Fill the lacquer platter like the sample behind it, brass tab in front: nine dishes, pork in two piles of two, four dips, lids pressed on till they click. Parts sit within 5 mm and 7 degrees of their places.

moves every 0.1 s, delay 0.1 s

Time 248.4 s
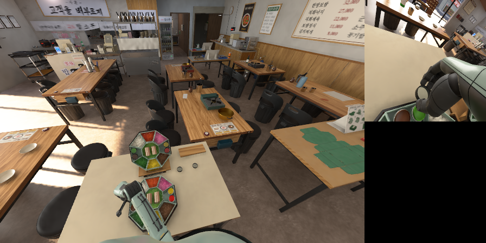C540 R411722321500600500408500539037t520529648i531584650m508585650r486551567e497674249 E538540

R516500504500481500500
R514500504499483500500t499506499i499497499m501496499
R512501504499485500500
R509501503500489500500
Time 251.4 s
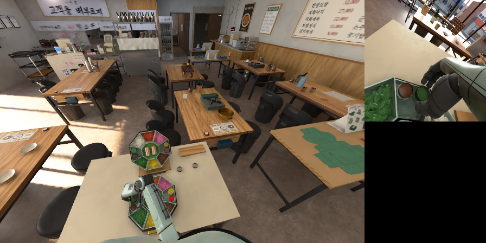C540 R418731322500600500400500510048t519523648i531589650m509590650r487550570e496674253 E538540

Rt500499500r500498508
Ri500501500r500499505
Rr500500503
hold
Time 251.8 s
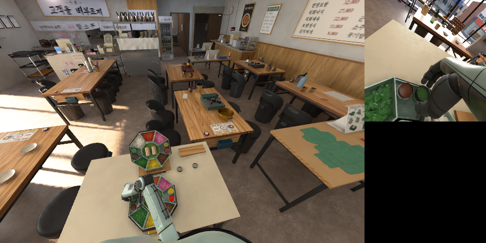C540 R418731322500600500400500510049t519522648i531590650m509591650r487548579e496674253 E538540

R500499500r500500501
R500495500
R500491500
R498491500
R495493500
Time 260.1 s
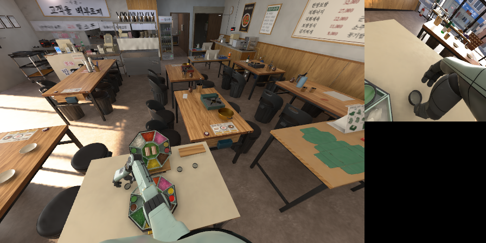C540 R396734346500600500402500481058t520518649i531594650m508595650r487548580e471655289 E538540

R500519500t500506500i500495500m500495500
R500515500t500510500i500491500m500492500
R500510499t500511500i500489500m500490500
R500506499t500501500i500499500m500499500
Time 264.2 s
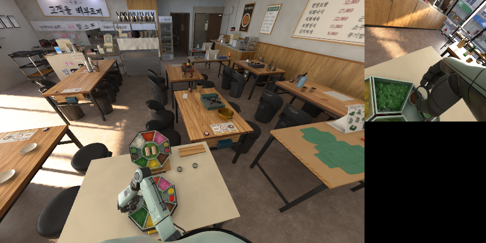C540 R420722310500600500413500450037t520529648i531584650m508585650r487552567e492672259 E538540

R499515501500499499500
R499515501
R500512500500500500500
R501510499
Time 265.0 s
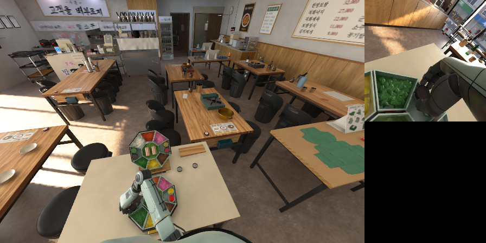C540 R420730311500600500414500450037t520529648i531584650m508585650r487552567e492672260 E538540

Rt500499500i500501500m500501500
hold
Rt500499500i500501500m500501500
Ri500501500m500501500
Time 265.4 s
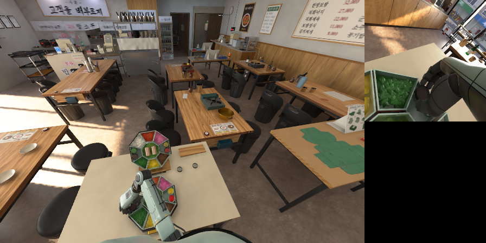C540 R420731311500600500414500450040t520527649i531585650m508586650r487552567e492672259 E538540

Rt500497500i500503500m500503500
Rt500496500i500504500m500504500
Ri500504500r500499503
Rr500498506
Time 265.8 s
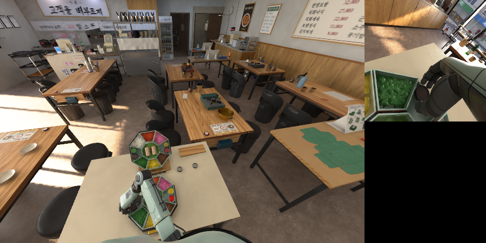C540 R420731311500600500414500450047t520523649i531589650m508590650r487552568e492672259 E538540

Rr500499506
Rt500499500r500499507
Rr500499506
Rr500498505
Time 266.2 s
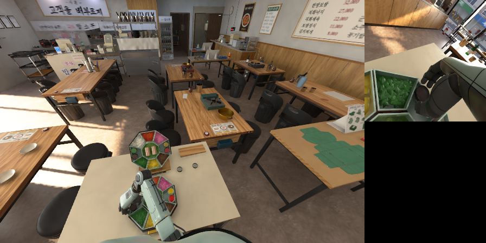C540 R420731311500600500414500450049t520522649i531590650m508590650r487549577e492672259 E538540

Rr500499503
hold
Rr500500501
R500499500
R500495500
R500491500
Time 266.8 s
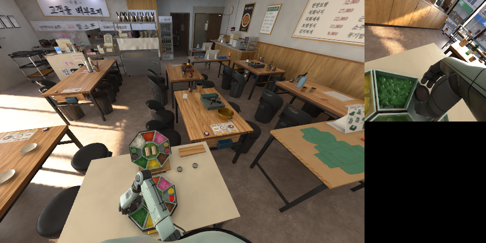C540 R420730311500600500414500450049t520522649i531590650m508590650r487549579e492672259 E538540

R498491499
R496493497
R490496494
R486498491
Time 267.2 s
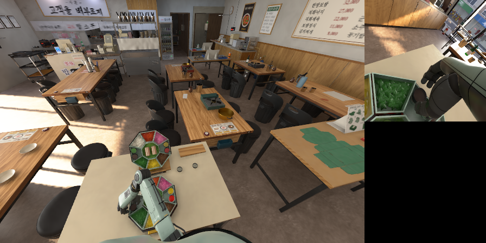C540 R419727310500600500414500450049t520522649i531590650m508590650r487549579e491672259 E538540

R486500491
R488502493
R494503496
R498505499
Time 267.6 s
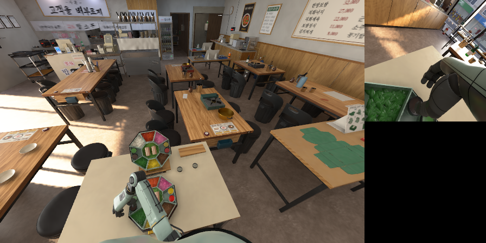C540 R413727306501600500414501450049t520522649i531590650m508590650r487549580e490672259 E538540

R500511500
R500516500
R501515499t499500500
R501516499
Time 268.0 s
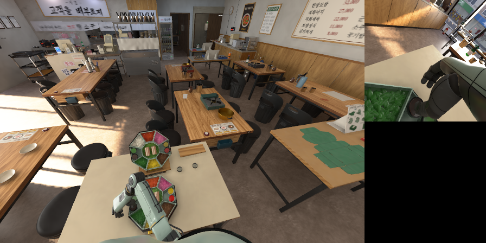C540 R412730307501600501413501450050t521522648i531590650m508590650r487549580e488672260 E538540

hold
hold
R502509499t498500501
R502502499t497500502
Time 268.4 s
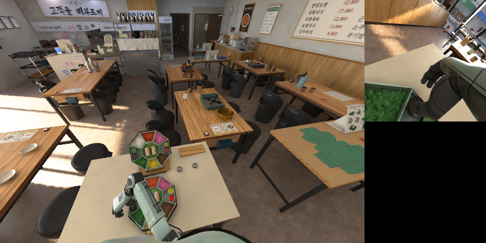C540 R412730307503600502413504450049t521522648i531590650m508590650r487549580e488672260 E538540

R502496500
R503492501
R509492504
R514495507t501500499
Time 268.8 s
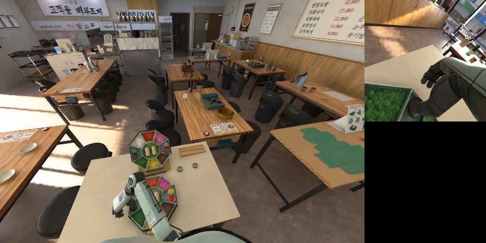C540 R414727307501600500414501450050t518522650i531590650m508590650r487549580e490672259 E538540

R515499508
R513503508
R508508506
R503511502t500502500i499498500m500498500
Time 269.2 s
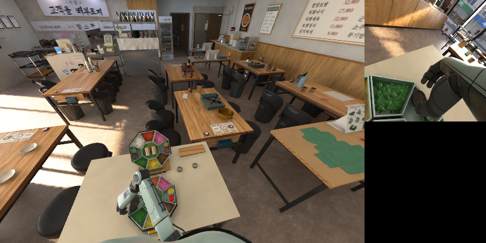C540 R420728310500600500414500450050t519522649i531590650m508590650r487549580e492672259 E538540

R501510500t500506500i499494500m500495500
R500508500t500509500i500491500m500492500
R500505500t500510500i500495500m500495500
R500502500t500499500i500495500m500499500
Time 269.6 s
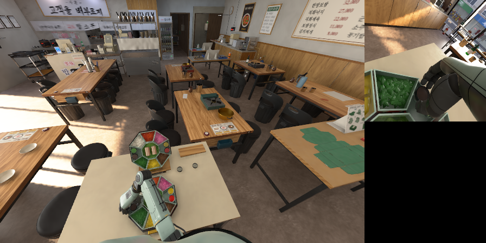C540 R420732311500600500414500450038t519527649i531583650m508585650r487549580e491672260 E538540

Rt500502499i500498499m500499499
Rt501506498i499497499m500496499r500500497
R500499500r500500496
R500497500
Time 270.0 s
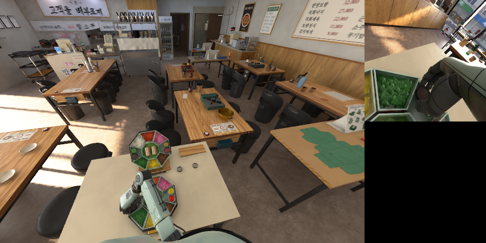C540 R420732311500600500414500450038t519527648i531583650m509584650r487549578e492672259 E538540

R500496500r500500497
R500496500t500506499r500500497
Rr500500497
Rr500501497
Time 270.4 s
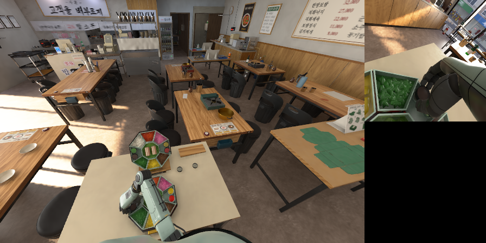C540 R420730311500600500414500450038t520527648i530583650m509584650r487549573e492672259 E538540

hold
Rr500501497
hold
R500502500
R500503500
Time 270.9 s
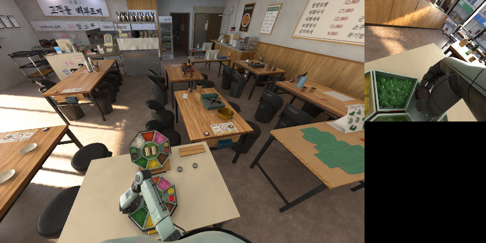C540 R420731311500600500414500450038t519527648i530583650m509584650r487550570e492672259 E538540

R500504500
R500504500t500504500i500498500m500498500r500501500
Rt500501500i500499500m500499500
Rt500499500i500501500m500501500r500499500
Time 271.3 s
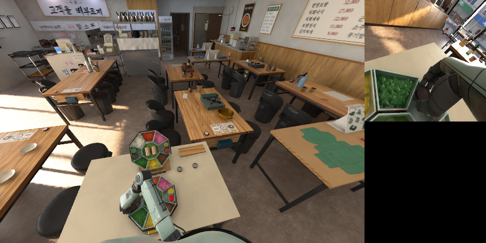C540 R420732311500600500414500450038t519527649i531583650m509584650r487551570e491672260 E538540

Rr500499500
Rt500499500i500501500m500501500
Rt500499500i500502500m500502500
Rt500497500i500503500m500503500
Rt500496500i500504500m500504500
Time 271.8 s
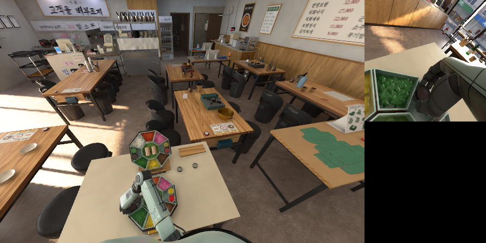C540 R420732311500600500414500450042t519525649i530585650m509586650r487550570e492672259 E538540

Rt500497500i500504500m500504500r500500503
Ri500503500r500499506
Ri500502500r500499507
Rr500499506
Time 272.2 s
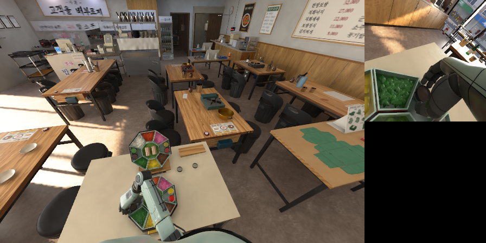C540 R420732311500600500414500450049t519522648i531589650m509591650r487549574e492672259 E538540

Rr500500504
Rr500500503
hold
hold
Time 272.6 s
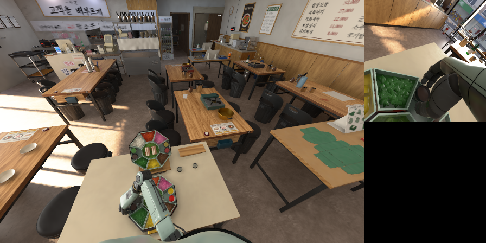C540 R420732311500600500414500450050t519522648i531590650m509591650r487548579e492672259 E538540

R500496500
R500490500
R500484500
R502481500500501500500t500498500i500502500m500501500
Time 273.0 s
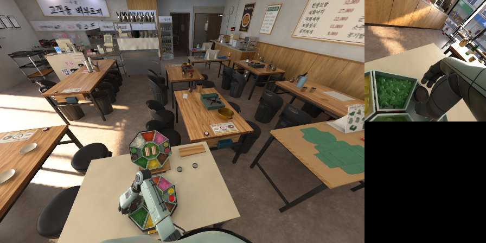C540 R420728311500600500414500450050t519522648i531590650m509591650r487548580e492672259 E538540

R509483506500503500500t500496500i500505500m500504500
R518488513500507500500
R528492522500511500500
R536493527500514500500
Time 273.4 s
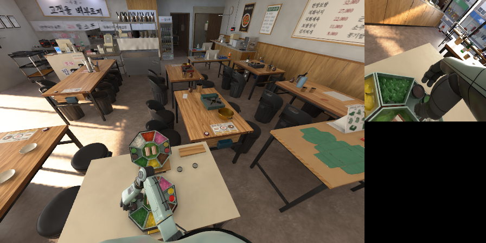C540 R430722318500600500408500461058t519518648i531595650m509595650r487548580e495673259 E538540

R542494531500516499500
R545496533500516499500
R546496535500517499500
R546497535500518499500
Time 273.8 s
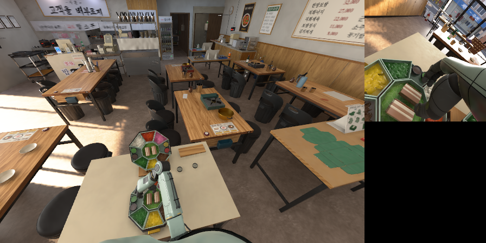C540 R447720330500600499402500483058t519518648i531595650m509595650r487548580e500673259 E538540

R546497535500518499500
R546498534500518499500
R546499534501517499500
R546499535501517499500
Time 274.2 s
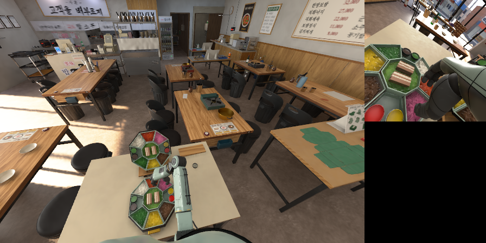C540 R467719345499600499400499510058t519518648i531595650m509595650r487548580e504672263 E538540

R546499535501518499500
R546500535501518499500
R546501536500518499500
R546502535500517498500
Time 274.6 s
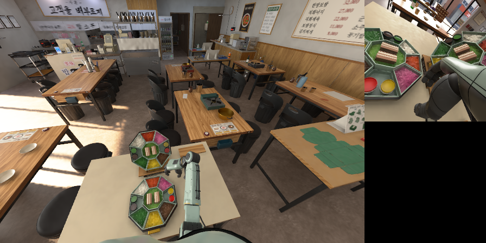C540 R490719363499600499408500539058t519518648i531595650m509595650r487548580e509670270 E538540

R546502535501517498500
R547502535501518499500
R547503535501518499500
R545504534501517499500
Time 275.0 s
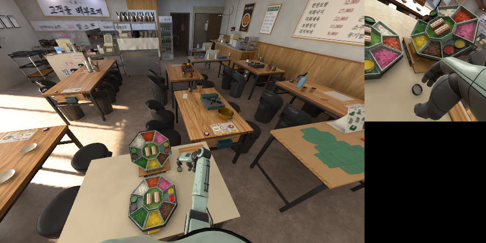C540 R508720376500600499419501559058t519518648i531595650m509595650r487548580e515666279 E538540

R540504531501516499500
R534504526501513499500
R524503519501510499500
R516501512501507499500
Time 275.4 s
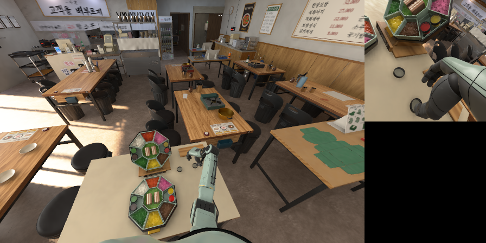C540 R522722387500600499433501574058t519518648i531595650m509595650r487548580e521662286 E538540

R508500506
hold
hold
hold
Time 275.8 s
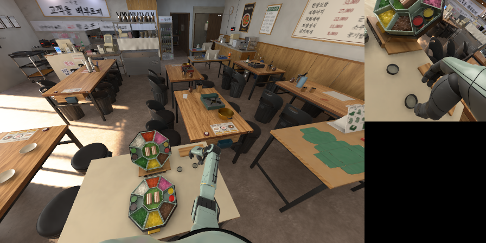C540 R525722388500600499435501576058t519518648i531595650m509595650r487548580e522661287 E538540

R501508500
R503516499501500500500
R503522499
R501525499
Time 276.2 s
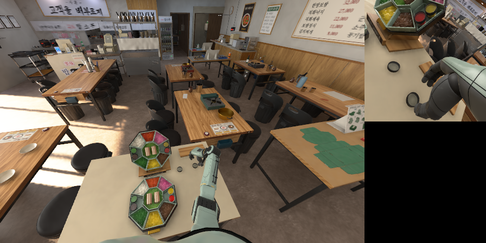C540 R526728388500600500435500576058t519518648i531595650m509595650r487548580e522661287 E538540

R500525500
R500523500t500503500i500498500m500498500
R500519500t500506500i500495500m500494500
R500515500t500509500i500492500m500491500
